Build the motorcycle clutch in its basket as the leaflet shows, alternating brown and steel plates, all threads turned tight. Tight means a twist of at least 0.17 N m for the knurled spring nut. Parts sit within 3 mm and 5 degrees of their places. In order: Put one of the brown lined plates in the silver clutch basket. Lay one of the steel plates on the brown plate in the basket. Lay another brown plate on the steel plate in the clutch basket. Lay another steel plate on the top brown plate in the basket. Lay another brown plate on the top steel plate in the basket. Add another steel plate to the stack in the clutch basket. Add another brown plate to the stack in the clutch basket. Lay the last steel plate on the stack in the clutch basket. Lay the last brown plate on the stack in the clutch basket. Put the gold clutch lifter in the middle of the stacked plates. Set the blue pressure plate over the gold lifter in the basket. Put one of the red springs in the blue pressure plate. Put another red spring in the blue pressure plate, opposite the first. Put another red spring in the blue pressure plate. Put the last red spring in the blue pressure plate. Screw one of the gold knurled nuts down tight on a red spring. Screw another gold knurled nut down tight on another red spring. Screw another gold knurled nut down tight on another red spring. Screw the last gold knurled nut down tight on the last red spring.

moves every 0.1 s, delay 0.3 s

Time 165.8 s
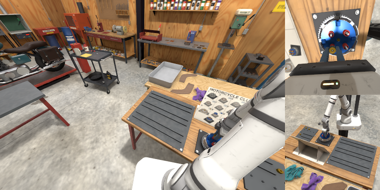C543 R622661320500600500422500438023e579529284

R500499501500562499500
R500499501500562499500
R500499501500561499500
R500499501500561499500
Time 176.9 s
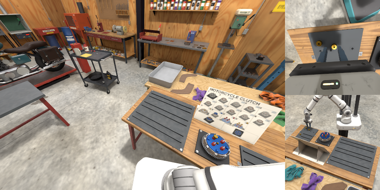C543 R675671254500600500416500554035e611545254

R500502509500515500500
R501503511500518500500
R501503511500518500500
R500503511500519500500
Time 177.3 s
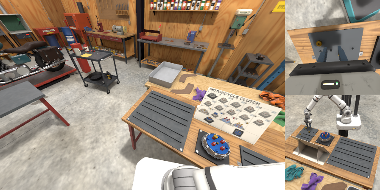C543 R675671255500600500420500560035e612545255

R500503511500519500500
R500503510500518500500
R500502510500518500500
R500502511500518500500
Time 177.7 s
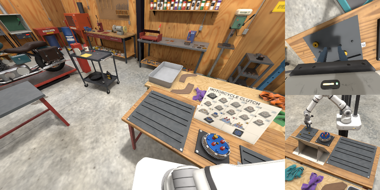C543 R675672261500600500442500581035e612546258

R501503511500518500500
R501504509500517500500
R501506508500515500500
R500511506500509499500
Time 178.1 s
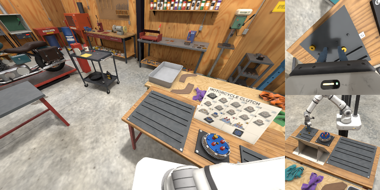C543 R675673264500600500462500593035e613547260

R500516503
R499518500
R500516500
R500510500
